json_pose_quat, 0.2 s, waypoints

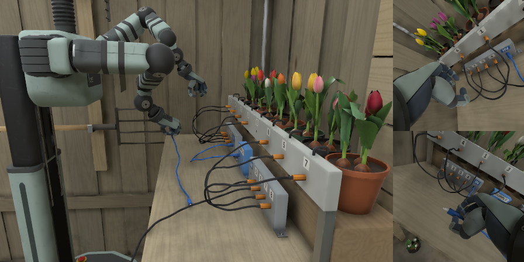R 387 113 892, 1 41 -91, 100 1 2, 2, tips 15 28 90, 17 47 92, 5 38 52, -8 36 46. L 498 212 1035, 0 0 -100, -91 -42 0, 12, tips 14 -22 91, 14 -57 91, 5 -36 63, -8 -34 55. Base. Camera 429 -961 1198, 5 96 -26, 100 -6 -1
{"right": {"position": [0.387, 0.113, 0.892], "rotation": [0.144, -0.687, -0.696, -0.154], "gripper": 0.002, "thumb": [0.015, 0.028, 0.090], "index": [0.017, 0.047, 0.092], "middle": [0.005, 0.038, 0.052], "ring": [-0.008, 0.036, 0.046]}, "left": {"position": [0.498, 0.212, 1.035], "rotation": [0.002, 0.842, -0.539, 0.002], "gripper": 0.012, "thumb": [0.014, -0.022, 0.091], "index": [0.014, -0.057, 0.091], "middle": [0.005, -0.036, 0.063], "ring": [-0.008, -0.034, 0.055]}, "base": [0.000, 0.000, 0.000]}

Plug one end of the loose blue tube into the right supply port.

{"right": {"position": [0.384, 0.122, 0.896], "rotation": [0.146, -0.686, -0.696, -0.153], "gripper": 0.000, "thumb": [0.016, 0.040, 0.084], "index": [0.018, 0.035, 0.084]}, "left": {"position": [0.499, 0.211, 1.035], "rotation": [0.001, 0.842, -0.539, 0.002], "ring": [-0.008, -0.034, 0.056]}}
